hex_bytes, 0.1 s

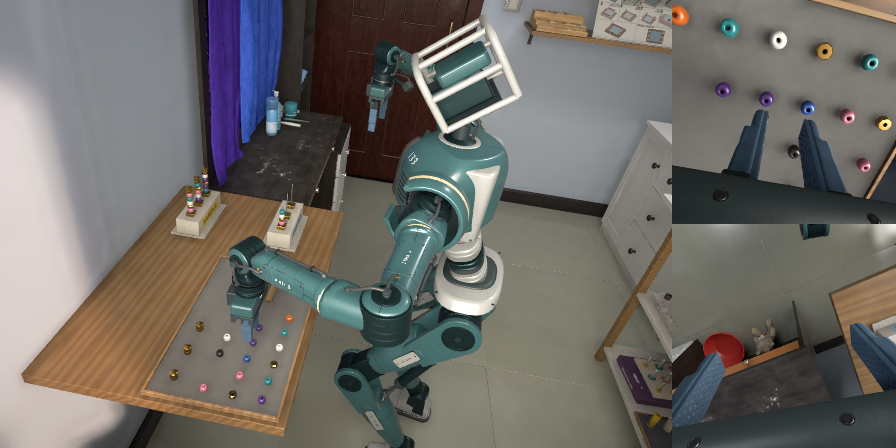R 187 583 1435, 0 100 -1, -34 0 -94, 110. L -110 805 735, 1 100 0, -16 0 -99, 28. Base. Camera 883, 6 57 82, 100 -10 0

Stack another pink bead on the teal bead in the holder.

8008008008008008000007FD8D7859800800800BDD800800800
